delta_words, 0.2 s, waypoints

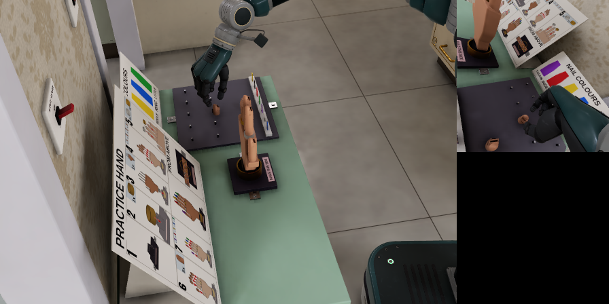R -87 856 1097, -1 100 0, -72 -1 -70, 13, tips 15 27 124, 15 67 125, 6 44 74, -10 40 66, -21 39 59. Base. Camera 905, -4 69 72, 100 6 0

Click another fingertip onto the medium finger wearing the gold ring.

R right 2 down 17 close 1t500500500i500500500m500500500r500500500l500500500 B500500500
